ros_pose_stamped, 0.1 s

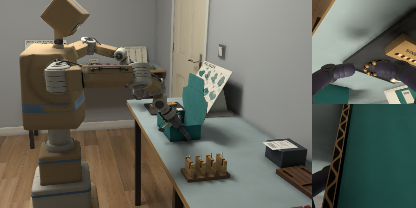R 593 -101 11, 61 -2 -79, 3 100 0, 8, tips 0 -16 128, 0 9 126. L 478 415 68, 35 -37 -86, 73 69 0, 22, tips 0 21 129, 0 -18 129. Base. Camera 82 -1463 589, 24 93 -27, 97 -24 2
right_pose: {position: {x: 0.5931, y: -0.1014, z: 0.0105}, orientation: {x: 0.014, y: 0.947, z: -0.007, w: 0.322}}
right_gripper: {position: 0.0080}
right_thumb: {thumb_x: 0.0000, thumb_y: -0.0160, thumb_z: 0.1281}
right_index: {index_x: 0.0000, index_y: 0.0086, index_z: 0.1263}
left_pose: {position: {x: 0.4781, y: 0.4150, z: 0.0678}, orientation: {x: 0.382, y: 0.886, z: -0.104, w: 0.242}}
left_gripper: {position: 0.0223}
left_thumb: {thumb_x: 0.0000, thumb_y: 0.0209, thumb_z: 0.1293}
left_index: {index_x: 0.0000, index_y: -0.0180, index_z: 0.1295}
base: {forward: 0.0000, left: 0.0000, turn_left: 0.000}

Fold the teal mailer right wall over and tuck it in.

right_pose: {position: {x: 0.5931, y: -0.1017, z: 0.0045}, orientation: {x: 0.014, y: 0.946, z: -0.004, w: 0.325}}
right_gripper: {position: 0.0109}
right_thumb: {thumb_x: 0.0000, thumb_y: -0.0178, thumb_z: 0.1281}
right_index: {index_x: 0.0000, index_y: 0.0105, index_z: 0.1258}
left_pose: {position: {x: 0.4783, y: 0.4148, z: 0.0678}, orientation: {x: 0.382, y: 0.886, z: -0.104, w: 0.242}}
left_gripper: {position: 0.0209}
left_thumb: {thumb_x: 0.0000, thumb_y: 0.0212, thumb_z: 0.1294}
left_index: {index_x: 0.0000, index_y: -0.0182, index_z: 0.1292}
base: {forward: 0.0001, left: 0.0000, turn_left: 0.000}
